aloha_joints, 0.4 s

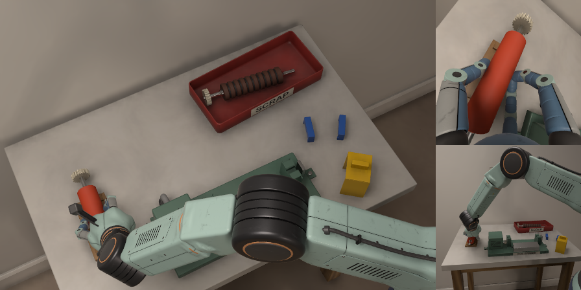R joints -9 53 82 100 -38 32, 675 -33 846, 49 -51 -71, -72 -69 1, 26, tips 0 -41 150, 7 10 143, -4 9 143. Torso joints 279. Base. Camera 284 393 2109, 14 -45 -88, -96 -29 -1
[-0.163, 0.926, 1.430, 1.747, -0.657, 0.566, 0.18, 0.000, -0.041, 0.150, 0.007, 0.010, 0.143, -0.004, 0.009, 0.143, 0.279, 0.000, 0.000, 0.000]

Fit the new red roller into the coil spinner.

[-0.149, 0.738, 1.534, 1.851, -0.630, 0.363, 0.08, 0.000, -0.007, 0.140, -0.007, -0.004, 0.132, 0.013, -0.010, 0.125, 0.279, 0.000, 0.000, 0.001]
